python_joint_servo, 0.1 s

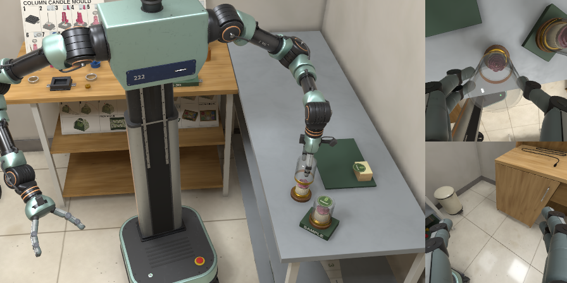R joints -48 63 101 16 15 121, 393 -417 953, 80 34 -50, 41 -91 2, 126, tips 0 -75 146, 12 74 147, -12 74 147. L joints -14 59 109 57 -86 166, 370 449 976, 0 0 -100, 87 -50 0, 61, tips 0 39 145, 12 -38 146, -12 -39 146. Torso joints 865. Base. Camera 1405 -295 2140, -71 26 -65, 34 94 1
right.servo_j([-0.829, 1.098, 1.758, 0.273, 0.255, 2.104])
right.gripper.move(0.126)
right.move_thumb(0.000, -0.075, 0.146)
right.move_index(0.012, 0.074, 0.147)
right.move_middle(-0.012, 0.074, 0.147)
left.servo_j([-0.239, 1.030, 1.900, 0.989, -1.507, 2.904])
left.gripper.move(0.061)
left.move_thumb(0.000, 0.039, 0.145)
left.move_index(0.012, -0.038, 0.146)
left.move_middle(-0.012, -0.039, 0.146)
torso.move(0.865)
base.move(0.000, 0.000, 0.000)

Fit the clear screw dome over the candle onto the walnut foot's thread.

left.servo_j([-0.217, 0.926, 1.842, 0.898, -1.520, 2.908])
left.gripper.move(0.046)
left.move_thumb(0.000, 0.016, 0.140)
left.move_index(0.012, -0.019, 0.143)
left.move_middle(-0.012, -0.020, 0.143)
